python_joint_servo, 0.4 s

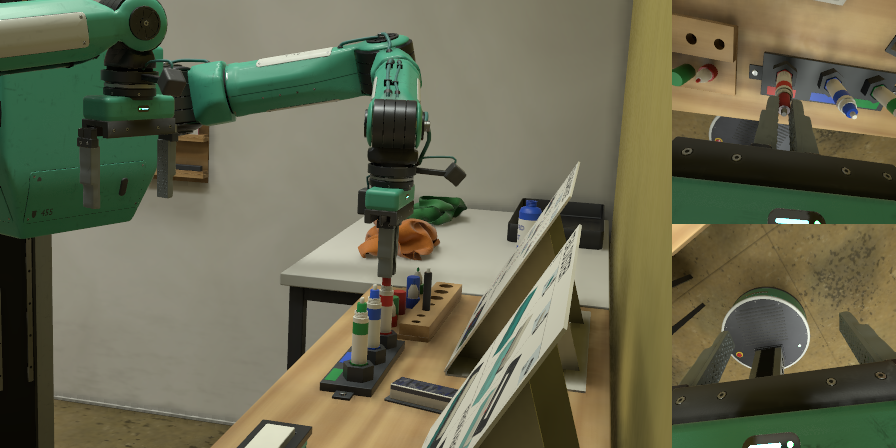R joints 106 50 -86 122 -73 98 -107, 458 -202 255, 0 0 -100, 0 -100 0, 110. L joints 105 31 -109 92 102 -78 77, 626 142 130, 0 0 -100, 32 -95 0, 12. Torso joints 531. Base. Camera 1360 -1026 453, -57 80 -19, 81 58 4
right.servo_j([1.851, 0.880, -1.503, 2.127, -1.269, 1.713, -1.866])
right.gripper.move(0.110)
left.servo_j([1.824, 0.540, -1.907, 1.612, 1.781, -1.363, 1.343])
left.gripper.move(0.012)
torso.move(0.531)
base.move(0.000, 0.000, 0.000)

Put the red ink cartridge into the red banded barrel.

left.servo_j([1.804, 0.537, -1.913, 1.607, 1.766, -1.346, 1.343])
left.gripper.move(0.024)
